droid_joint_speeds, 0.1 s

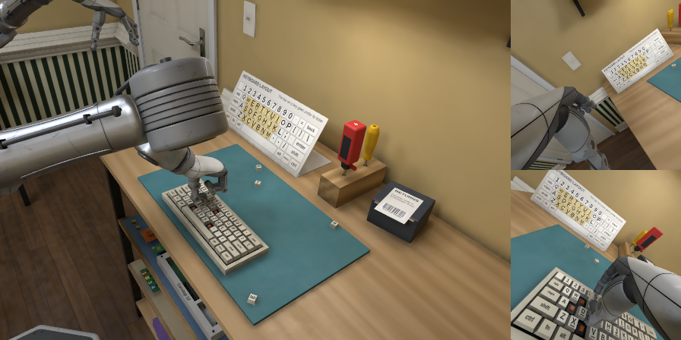R joints 105 60 -111 120 -129 58 -78, 578 -180 51, 6 0 -100, 100 -6 6, 4, tips 17 36 122, 19 65 123, 7 47 78, -11 44 70. L joints 56 74 -19 130 75 -100 59, 567 322 294, 0 0 -100, -100 0 0, 104, tips 9 10 133, 25 -112 135, 7 -113 135, -11 -113 131. Torso joints 713. Base. Camera 195 -836 675, 51 63 -58, 80 -60 5

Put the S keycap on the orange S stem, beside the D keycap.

[-0.04, -0.20, 0.09, 0.13, -0.04, 0.28, 0.29, 0.97, 0.000, 0.000, 0.000, 0.000, 0.000, 0.000, 0.000, 0.000, 0.000, 0.000, 0.000, 0.000, 0.00, 0.00, 0.00, 0.00, 0.00, 0.00, 0.00, 0.00, 0.000, 0.000, 0.000, 0.000, 0.000, 0.000, 0.000, 0.000, 0.000, 0.000, 0.000, 0.000, 0.000, 0.000, 0.000, 0.00]
